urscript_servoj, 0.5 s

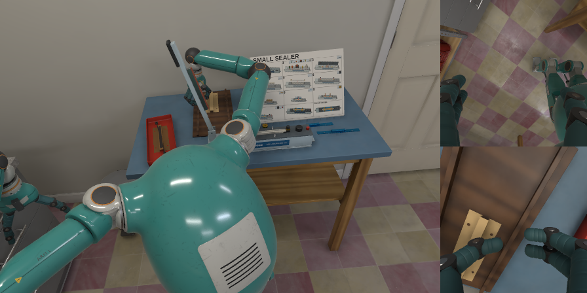R joints 117 85 -73 93 104 -96 -52, 536 -334 79, 0 2 -100, 3 100 2, 26, tips 0 -22 130, 12 21 130, -12 21 130. L joints 127 147 -55 137 -45 115 -60, 183 404 173, 0 0 -100, 0 -100 0, 126, tips 0 75 145, 12 -74 147, -12 -74 147. Torso joints 355. Base. Camera -517 211 826, 64 -39 -66, -57 -82 -8
servoj([2.0413, 1.4878, -1.2817, 1.6266, 1.8154, -1.6807, -0.9091]) # right
rq_move(203) # right
set_thumb([0.000, -0.022, 0.130]) # right
set_index([0.012, 0.021, 0.130]) # right
set_middle([-0.012, 0.021, 0.130]) # right
servoj([2.2245, 2.5572, -0.9644, 2.3878, -0.7876, 2.0145, -1.0470]) # left
rq_move(0) # left
set_thumb([0.000, 0.075, 0.145]) # left
set_index([0.012, -0.074, 0.147]) # left
set_middle([-0.012, -0.074, 0.147]) # left
set_torso([0.355])
set_base([0.000, 0.000, 0.0000])

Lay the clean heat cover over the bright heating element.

servoj([1.9820, 1.4841, -1.3424, 1.2786, 1.7670, -1.6328, -0.7753]) # right
rq_move(202) # right
set_index([0.012, 0.021, 0.131]) # right
set_middle([-0.012, 0.022, 0.130]) # right
servoj([2.2245, 2.5577, -0.9670, 2.3888, -0.7895, 2.0136, -1.0481]) # left
set_base([0.000, 0.000, -0.0002])
